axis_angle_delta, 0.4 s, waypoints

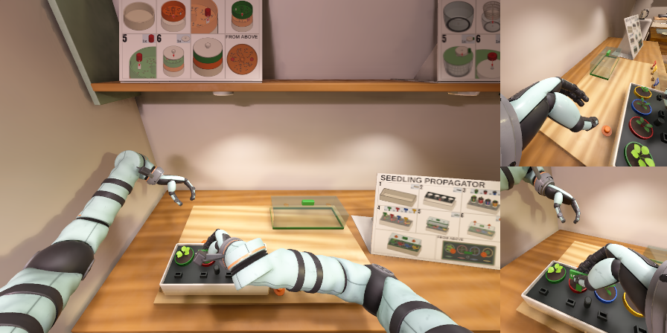R 398 124 164, 2 65 -76, 100 -3 0, 0, tips 13 33 104, 18 45 105, 4 45 105. L 566 226 200, -48 -45 -76, -76 64 10, 32, tips 12 -17 104, 18 -61 105, 4 -62 105. Base. Camera 122 2 596, 86 0 -51, 0 -100 0

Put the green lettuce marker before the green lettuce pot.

right position: -1.5 7.9 -1.5; rotation: 0.63 0.17 0.76 0.7; thumb: 0.1 0.9 -0.3; index: -0.1 -0.8 -0.3; middle: 0.0 -0.4 -0.2
left position: 0.0 0.0 0.0; gripper: 3.2; thumb: 0.0 0.0 0.0; index: 0.0 0.0 0.0; middle: 0.0 -0.1 0.0
